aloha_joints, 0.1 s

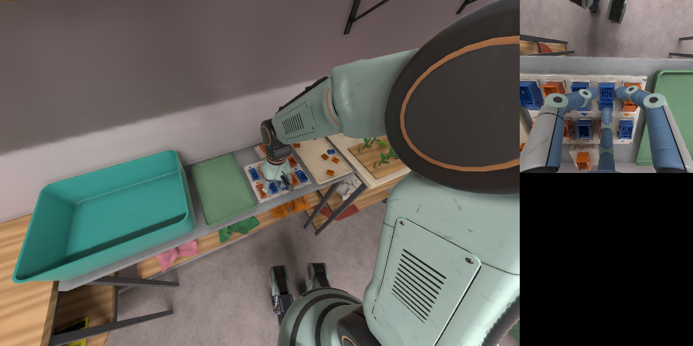R joints -20 13 116 -5 44 -58, 366 138 41, -4 -1 -100, 16 99 -1, 31, tips 0 -23 147, 21 12 147, -20 12 147. Torso joints 174. Camera 50 206 592, 56 -3 -83, -6 -100 0
[-0.343, 0.227, 2.022, -0.081, 0.759, -1.011, 0.22, 0.000, -0.023, 0.147, 0.021, 0.012, 0.147, -0.020, 0.012, 0.147, 0.174]

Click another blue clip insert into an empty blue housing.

[-0.343, 0.223, 2.021, -0.080, 0.764, -1.011, 0.22, 0.000, -0.023, 0.147, 0.021, 0.012, 0.147, -0.021, 0.012, 0.147, 0.174]
